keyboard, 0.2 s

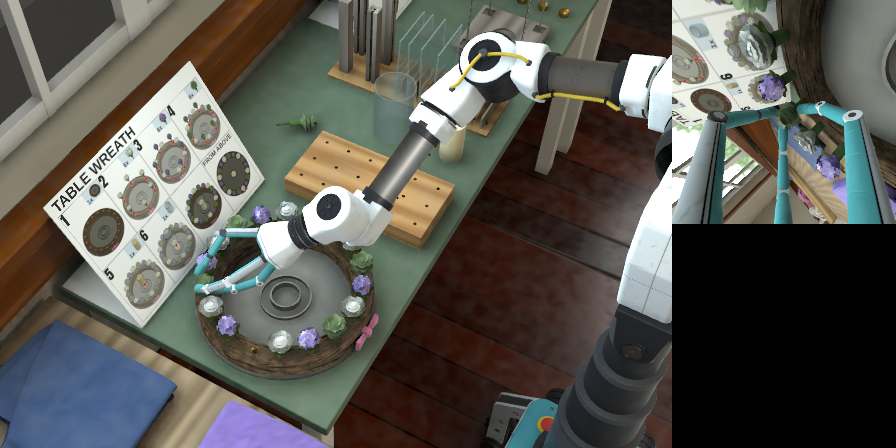R -245 1354 937, -84 53 -11, 38 42 -82, 32, tips 0 -19 198, 25 15 198, -17 9 199. Base. Camera 2229, 0 78 62, 100 1 0

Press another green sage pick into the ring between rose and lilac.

> a1 f5 x15 thumb 0 4 -2 index -3 -2 -2 middle 4 -1 -2
